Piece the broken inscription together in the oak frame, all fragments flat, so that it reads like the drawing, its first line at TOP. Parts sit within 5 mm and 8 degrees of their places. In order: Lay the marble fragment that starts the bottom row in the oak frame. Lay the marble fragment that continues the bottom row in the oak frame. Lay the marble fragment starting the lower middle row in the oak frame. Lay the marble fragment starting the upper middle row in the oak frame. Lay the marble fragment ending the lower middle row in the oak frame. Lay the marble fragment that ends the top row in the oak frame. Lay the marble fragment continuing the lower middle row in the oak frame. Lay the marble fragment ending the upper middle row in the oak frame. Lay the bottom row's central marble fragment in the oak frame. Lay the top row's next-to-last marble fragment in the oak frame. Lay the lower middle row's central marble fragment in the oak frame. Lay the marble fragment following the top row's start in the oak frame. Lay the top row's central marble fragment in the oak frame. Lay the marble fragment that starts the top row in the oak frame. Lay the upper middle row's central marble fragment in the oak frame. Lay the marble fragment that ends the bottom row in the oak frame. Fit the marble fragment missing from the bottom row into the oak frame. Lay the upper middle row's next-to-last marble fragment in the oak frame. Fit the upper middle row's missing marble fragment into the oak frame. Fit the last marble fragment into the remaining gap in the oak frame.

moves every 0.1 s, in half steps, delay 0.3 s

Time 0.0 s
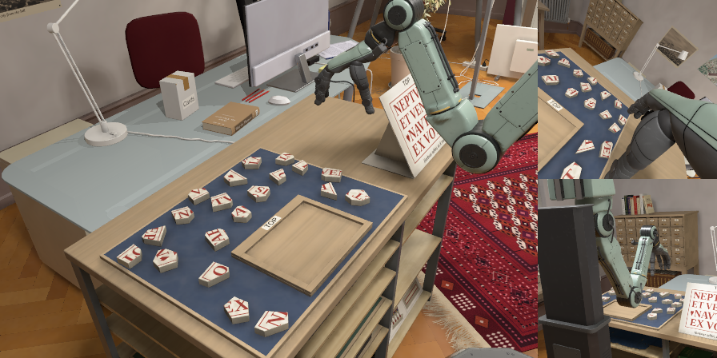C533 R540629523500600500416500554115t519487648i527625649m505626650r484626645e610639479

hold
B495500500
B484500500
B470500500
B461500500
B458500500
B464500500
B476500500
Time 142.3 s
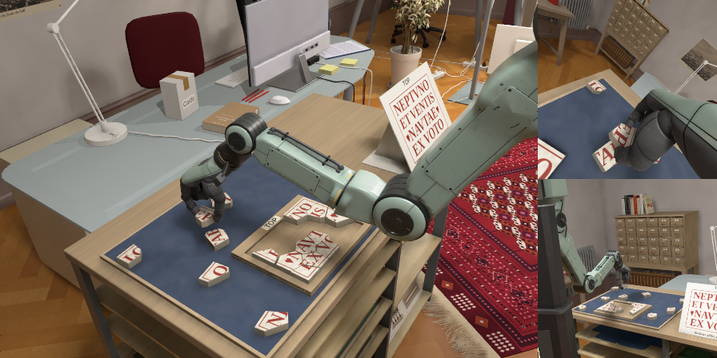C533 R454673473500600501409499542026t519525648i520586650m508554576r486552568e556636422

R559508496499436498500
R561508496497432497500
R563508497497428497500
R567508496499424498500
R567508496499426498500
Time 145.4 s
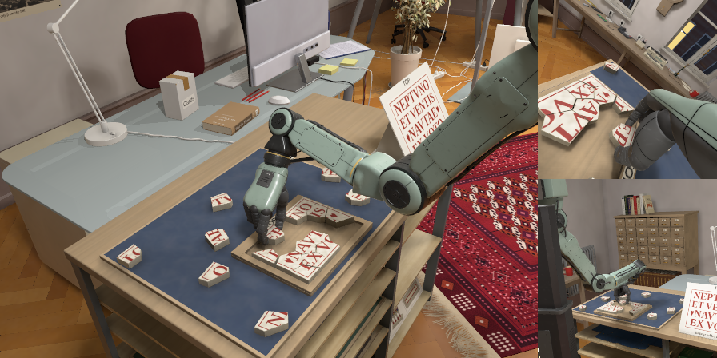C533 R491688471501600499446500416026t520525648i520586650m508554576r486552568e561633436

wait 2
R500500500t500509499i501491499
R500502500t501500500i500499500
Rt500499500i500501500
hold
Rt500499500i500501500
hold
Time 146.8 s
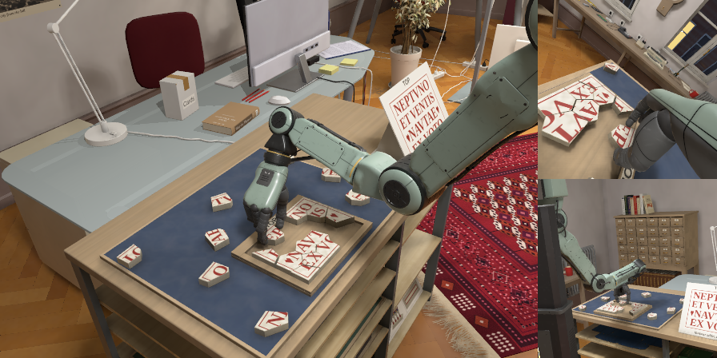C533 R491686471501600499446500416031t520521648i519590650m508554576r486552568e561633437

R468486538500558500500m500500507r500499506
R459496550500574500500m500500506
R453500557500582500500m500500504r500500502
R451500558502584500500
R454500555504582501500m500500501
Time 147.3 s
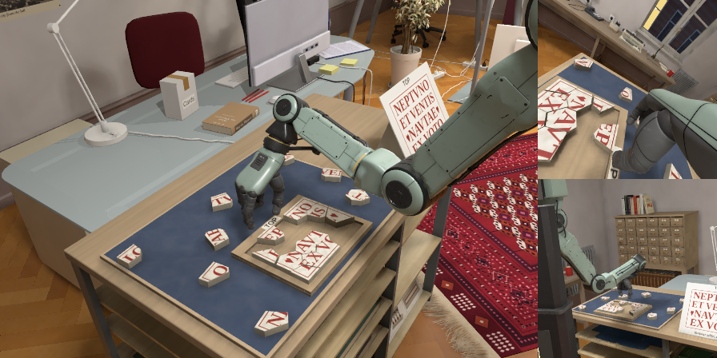C533 R486679478501600499419500441038t520517648i519595650m508553586r486549578e562633437

R457500551503578503500
R458500547503572503500
R460500544504568501500
R463500542504564501500
R465500541504562501500
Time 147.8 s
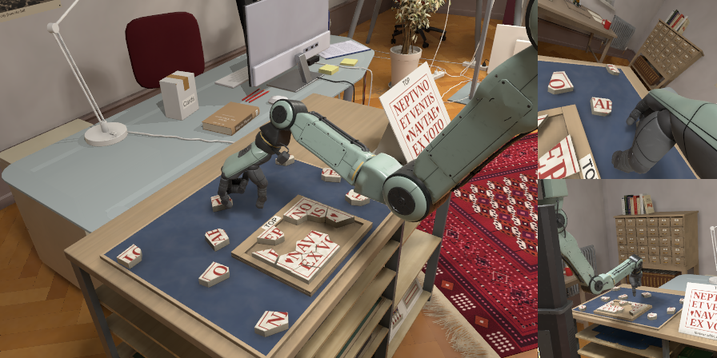C533 R473679493500600498401501514038t520516648i519595650m508552589r487549579e562635434

R463500540502562499500
R463500540502562499500
R465500541504560499500
R468502538504556499500
R475506527502542500500
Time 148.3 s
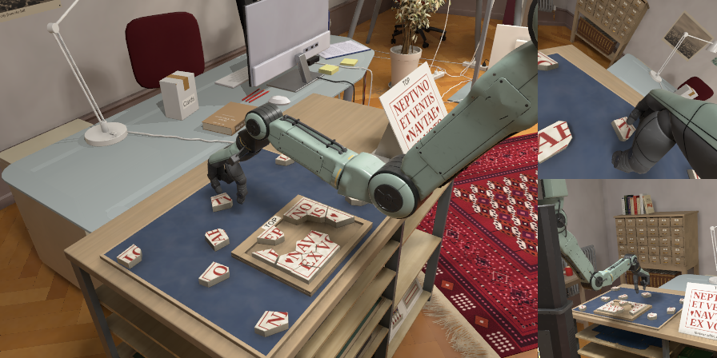C533 R463679504500600498427501568038t520516648i519595650m508552589r487549579e555632433

R486510515502526500500
R494510507502512499500
R498506501
hold
hold
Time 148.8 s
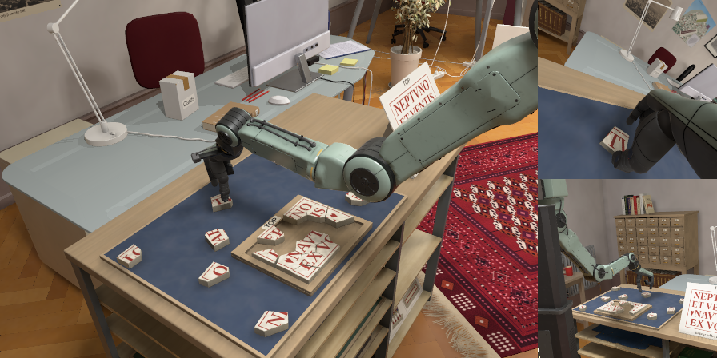C533 R456681512500600499458500591038t520516648i519595650m508552589r487549579e543624436

hold
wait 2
R500508500
R500518500
R500524500
R500526502t500502500i500498500
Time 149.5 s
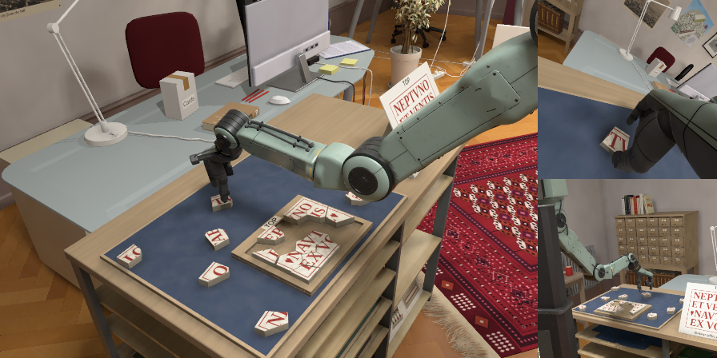C533 R456682512500600500459500591038t520516648i519595650m508552589r487549579e542623436

R502524500t500503500
R502518500t500508500i501493500m500500498r500500498
R500512500t500502500i500498500m499500500r500500501
Rt500504500i500496500m500500501r500500501
R500502500t500505500i500495500
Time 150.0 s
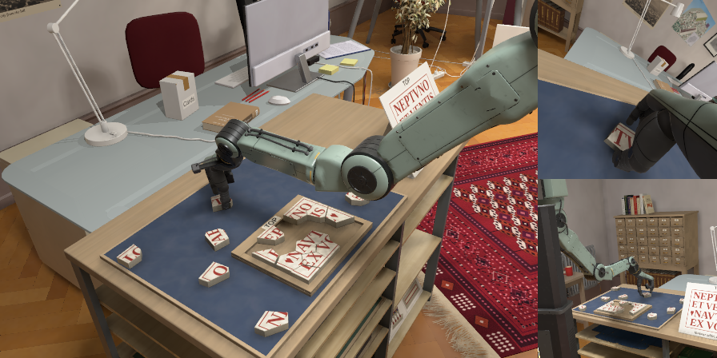C533 R456689512500600500459500591036t520518648i520594650m508552589r487549579e542623436

Rt500509500i500495500
Rt500498500i500495500
Rt500504499i500494499m500500499r500500499
Rt501510498i502487497m500500496r500500496
Rt501519496i502483496
Rm500500496r500500496
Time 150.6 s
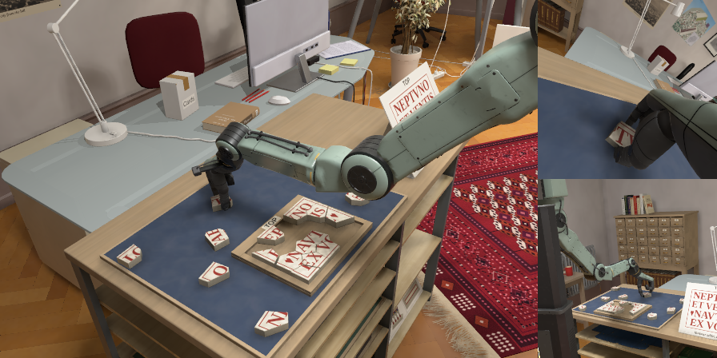C533 R456690512500600500459500591028t519524649i520589650m508552590r487549580e542623437

Rt501519497i502484497m500500496r500500497
R500498500m500500496r500500497
R500494500i502483497m500500496r500500497
R500488500m500500496r500501497
R500474500
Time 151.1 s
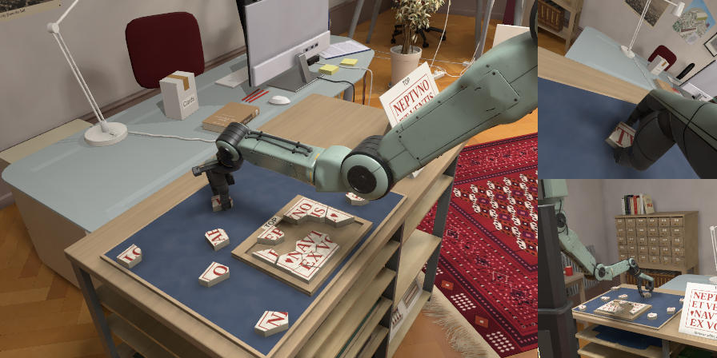C533 R456690512500600500459500591027t519524648i520586650m508553585r487549575e542623437

R502460499m500500496r500501497
R518452486500494500500
R535454474500488500500i503482496m500501497r500501497
R555470462500484500500
R565486452498482500500
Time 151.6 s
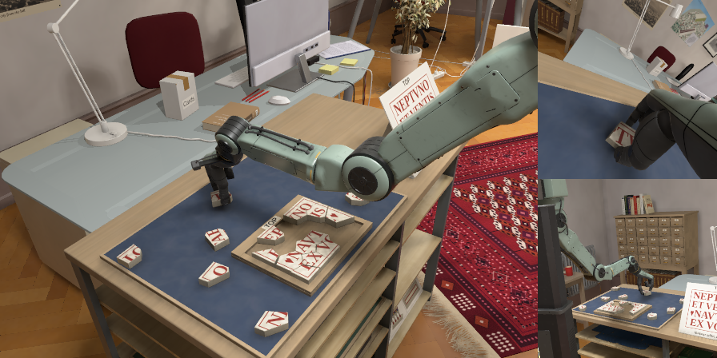C533 R456685512500600500459500591026t519524649i519587650m508553579r487550571e543623436

R573494446498478500500
R581496439500474500500
R591502432498472500500
R598506427498472500500
R600508426499470498500
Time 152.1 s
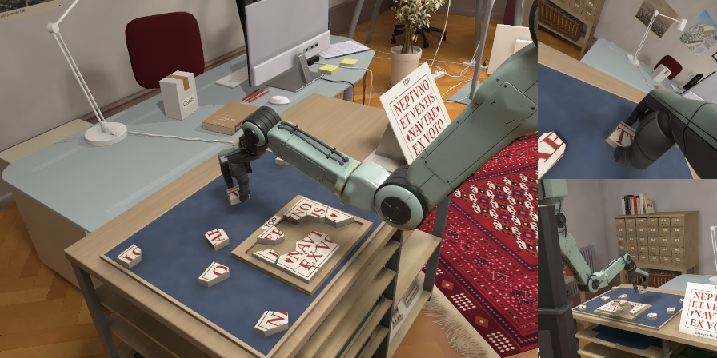C533 R471677501500600500445499583027t519524649i520587650m508554576r487551568e559636427

R581514439499474498500
R556520458498482500500
R530518478
R510512494
hold
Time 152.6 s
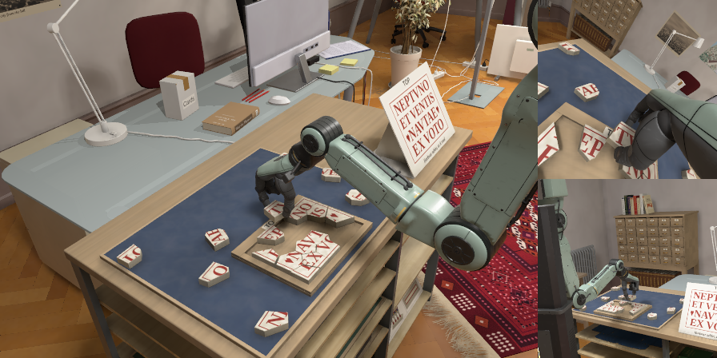C533 R496679483499600501425499566027t519524649i520587650m508554576r487551568e583645410

hold
R500500498
hold
hold
hold
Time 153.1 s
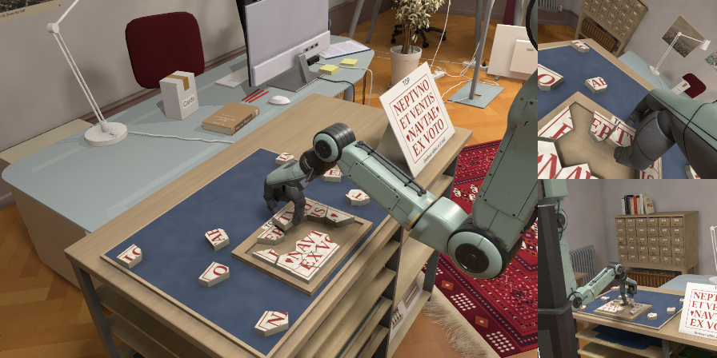C533 R500681480500600500423500564027t519524649i520587650m508554576r487551568e586646407

R500500500
R502502499500500498500
hold
R500502498
R500506500
R500508500
R500508500
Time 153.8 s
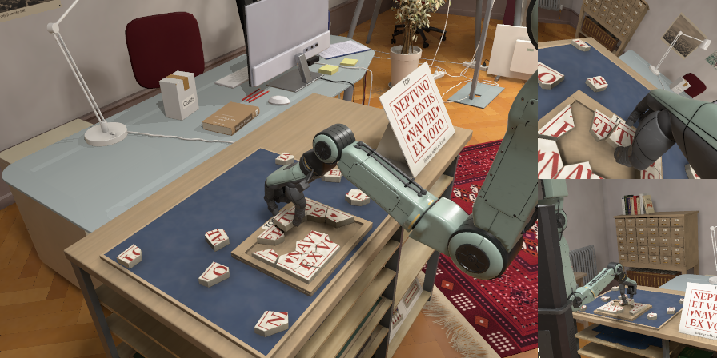C533 R500682480500600500423500564027t519524649i520587650m508554576r487551568e587646407

R500508500
R500512500
R498512500
R498508501
R495504503
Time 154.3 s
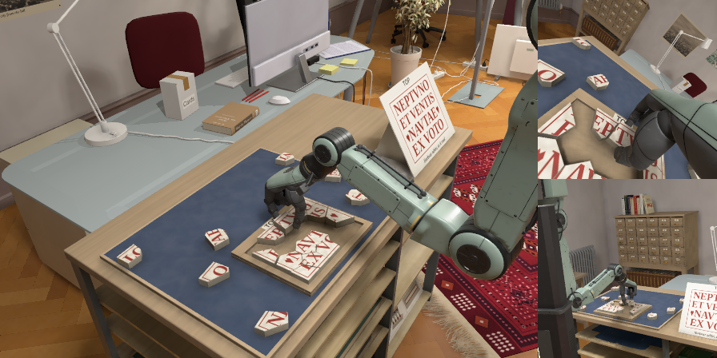C533 R500684480501600500423500564027t519524649i520587650m508554576r487551568e587646406

R495502503
hold
R500500500
hold
hold
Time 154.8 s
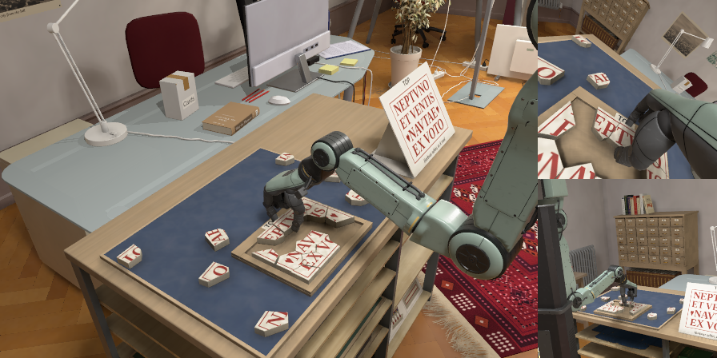C533 R499687480501600500423500564027t519524649i520587650m508554576r487551568e587646407

R500500500t503518496i502483496r500501499
hold
hold
hold
R500500500t500509499i501491499
R500502500t499500500i500499500
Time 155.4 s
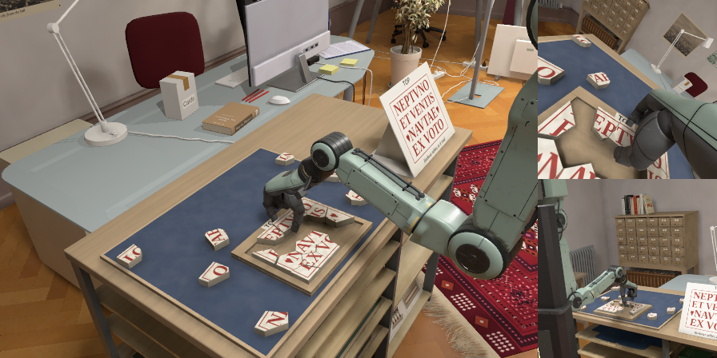C533 R499687480501600500423500564027t520524649i520587650m508554576r487552567e587646407

Rt500499500i500501500
hold
Rt500500499i500501500
R500500500i500501500
R500496500t500498500i500504500
R500488498i500503500
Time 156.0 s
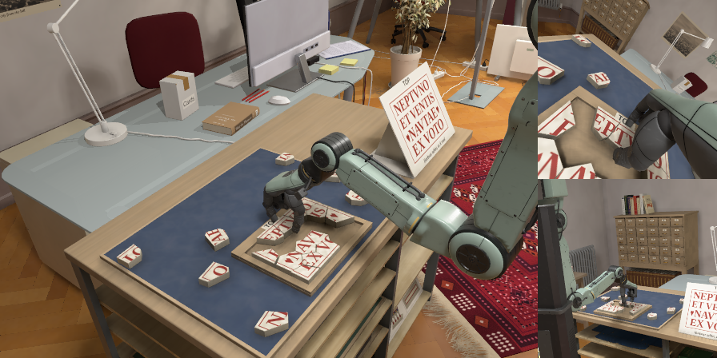C533 R499687480500600500423500564030t520522649i520588650m508554576r487552567e587646407

R499476494t500495501i500505500m500499503r500499503
R498466481500496500500t500493500i500507500m500500507r500498506
R494468449500490500500m500500507r500499508
R492478416500484500500m500500507r500499507
R490488390500478500500m500500506r500499506
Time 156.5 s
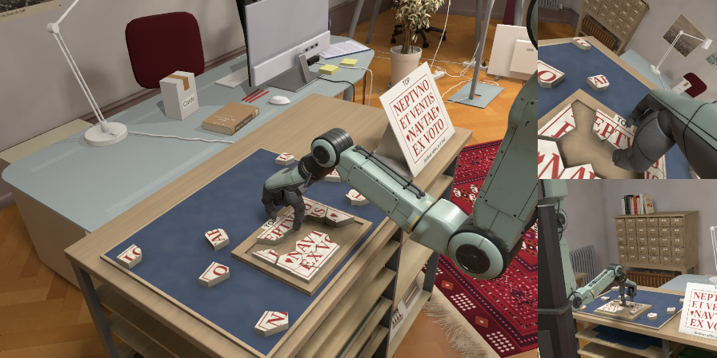C533 R499683479500600500423500564036t520518649i520593650m508553577r487551568e587646407

R487496377498474500500m500499506r500498505
R486500373498474500500r500499503
R488502372498474501500
R488502372498474501500
R486502371498474500500
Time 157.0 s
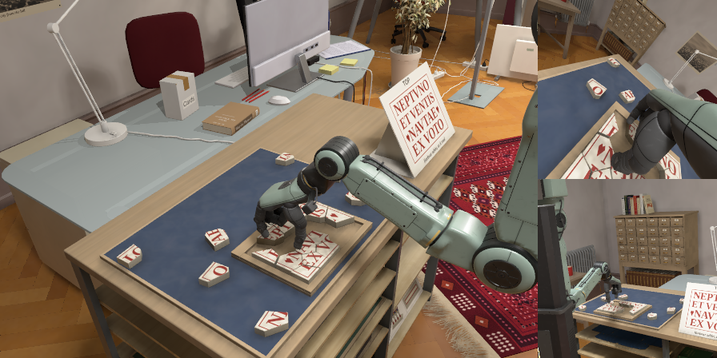C533 R497679452500600501412500548043t520513648i520598650m508552588r487548579e594647399

R485502375498474500500
R489504386498476501500
R492510416496482501500
R494514449496488499500
R497512479
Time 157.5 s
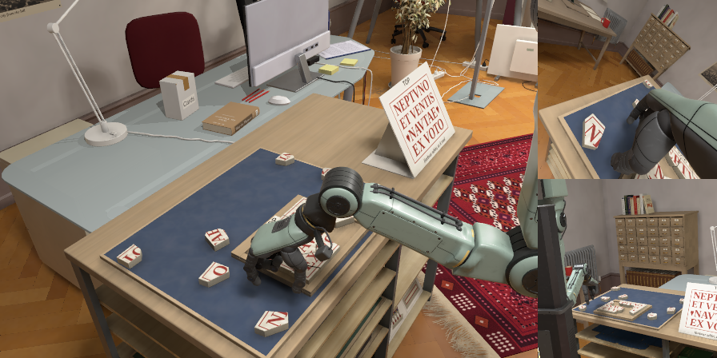C533 R493679418500600502403500526043t520513648i520598650m508552589r487548579e604647396

R498508493
hold
hold
hold
hold
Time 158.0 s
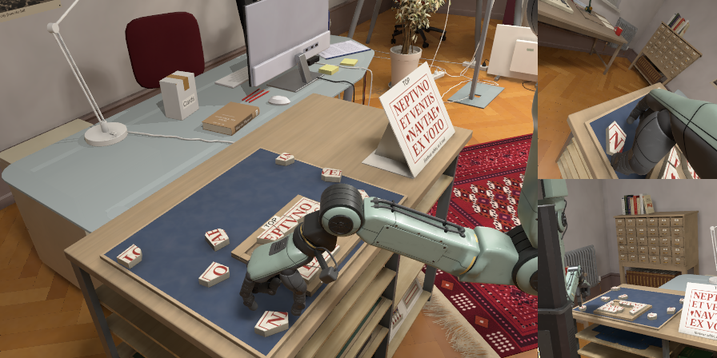C533 R492682408500600500402500519043t520513648i520598650m508552589r487548579e605647397

hold
R500508500
R501518502
R501524502
R500526500t500503500i500498500
R498524500
R500520500t500508500i501493500m500500498r500500498
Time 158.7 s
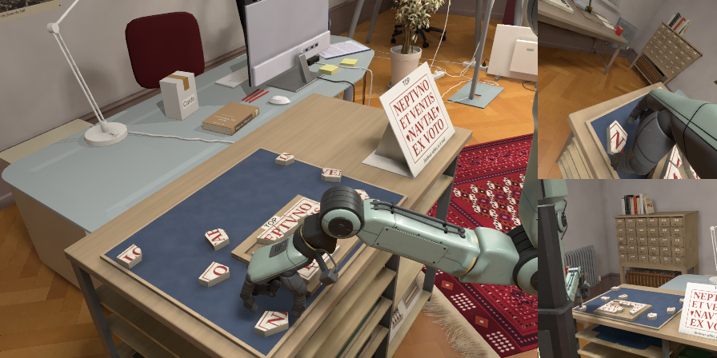C533 R492684408500600500402500519043t520513648i520598650m508552589r487548579e606646397

R500512500t500503500i500498500m500501500r500500501
Rt500505500i500496500m500500501r500500501
R500502500t499506500i499495500
Rt500509500
Rt500499500i500499500
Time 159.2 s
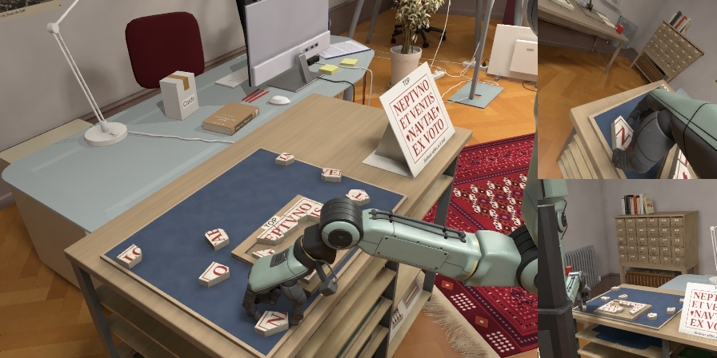C533 R492690408500600500402500519035t520519648i520593650m508552588r487548579e607646397

Rt501505499i501493499m500500498r500500498
R500500500t501511498i502485497m500499496r500500496
Rt501517497i502482497
Rm500500496r500500496
Rt501518497i502482497m500500496r500500497
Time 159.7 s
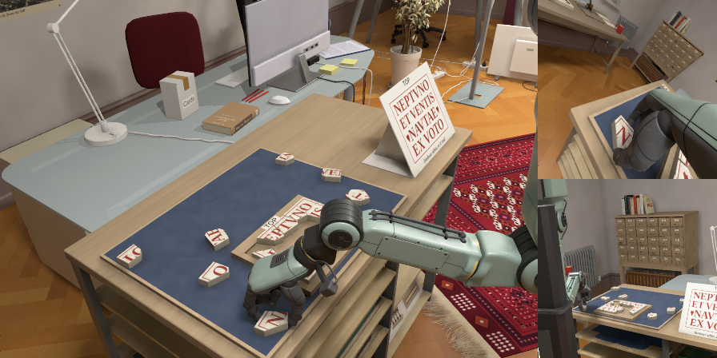C533 R492690408500600500402500519032t520521649i519591650m508552590r487548580e607646397

R500498500m500500496r500500497
R500494500m500500496r500500497
R500488500m500500496r500501497
R500474500
R499460504i503483497m500500497r500501497
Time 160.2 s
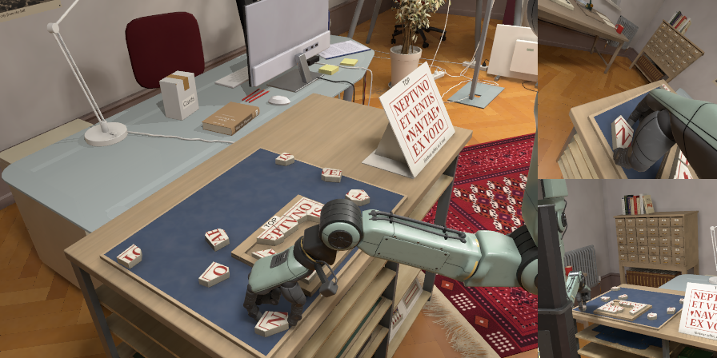C533 R492690408500600500402500519029t520522648i519589650m508552583r487548574e607646397

R497452522500502500500
R495456546500504500500m500501498r500501497
R490470582500506500500
R487484612500508500500
R488494627500510498500m500502499r500501499
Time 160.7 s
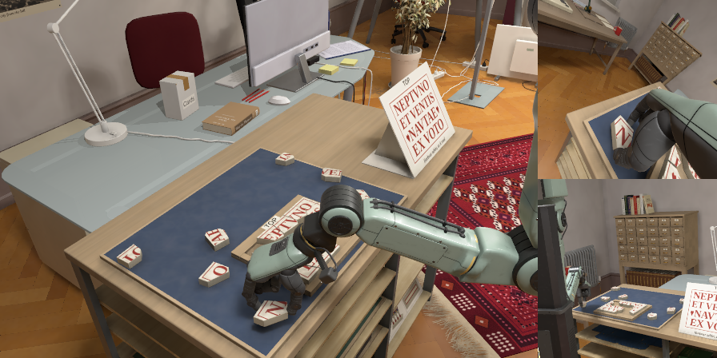C533 R492682410500600500402500519029t519522648i520589650m508552578r487550569e605647397

R485498628500512498500
R486502626502512500500
R487508622502510500500
R491514597502508500500
R492518566502506500500
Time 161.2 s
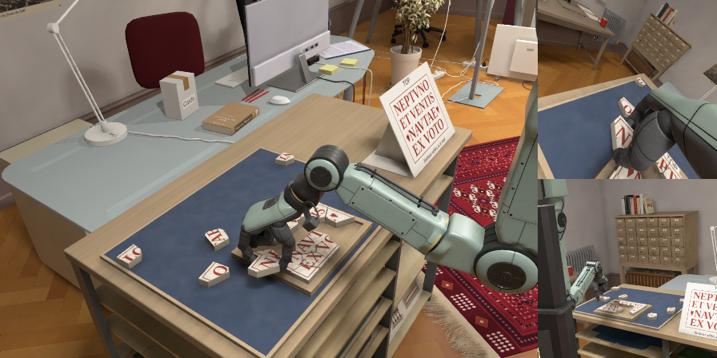C533 R489677439501600499404501527031t519522648i520589650m508554576r487551567e592647400

R496514532
R498508508
hold
hold
hold
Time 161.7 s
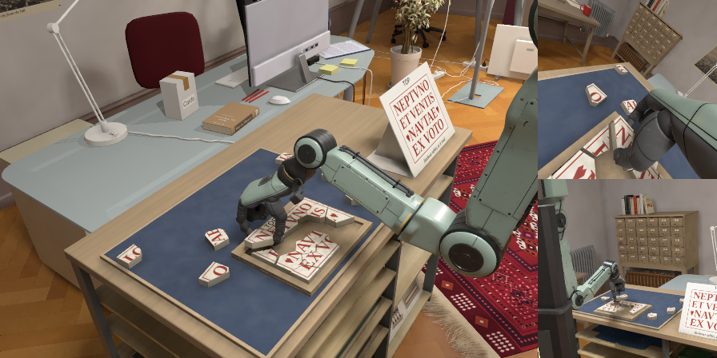C533 R486681463500600499406501533031t519522648i520589650m508554576r487551567e583646408

hold
hold
R500500500500502500500
R500502500500504502500
R502504500
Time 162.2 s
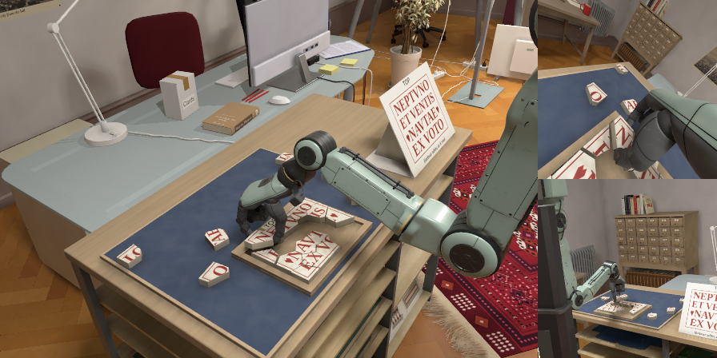C533 R486682462500600500406500533031t519522648i520589650m508554576r487551567e583646407

R502504500
R500504500
R500506500
R500508500t503518497
R500508500
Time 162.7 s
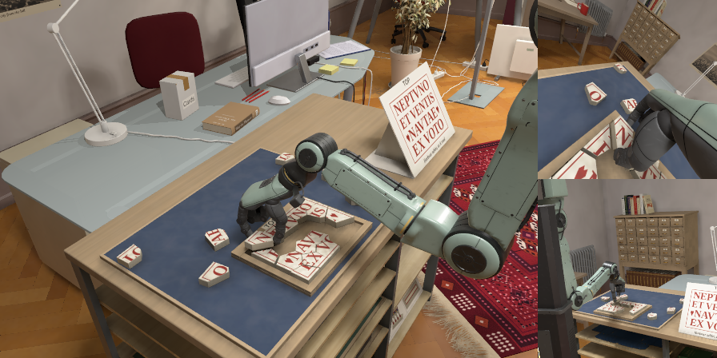C533 R486682462499600499406500535031t519522648i520589650m508554576r487551567e584646407

R500512500
R498514500
R497508497
R497502497
hold
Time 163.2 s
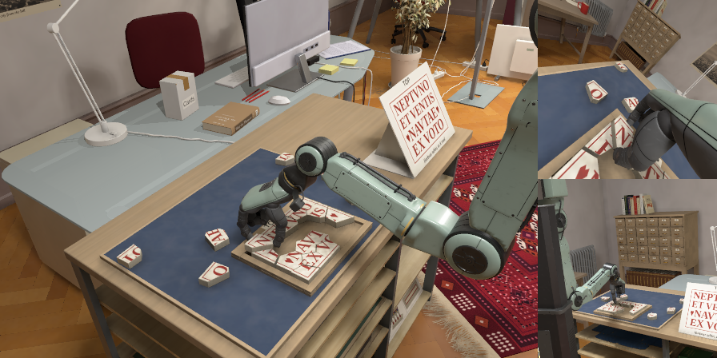C533 R486685463499600500406500535031t520522648i520589650m508554576r487551567e584646407

R500502500
hold
hold
R500500500
hold
